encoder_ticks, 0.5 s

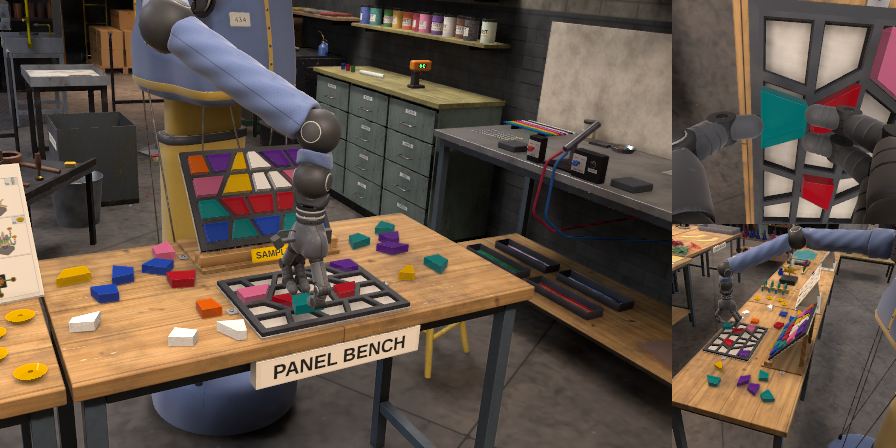R joints 85 34 -114 58 -66 10 -49, 935 -429 53, -2 0 -100, -97 24 2, 39, tips 0 -32 159, 15 30 160, -15 30 160. Torso joints 895. Base. Camera 1917 -1292 693, -68 65 -34, 68 73 6
3019,2435,750,2705,1299,2167,1487,39,0,-32,159,15,30,160,-15,30,160,895,0,0,2048

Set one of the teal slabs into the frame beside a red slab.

3001,2424,749,2685,1312,2167,1483,24,0,-22,154,15,22,157,-15,23,157,895,0,0,2048
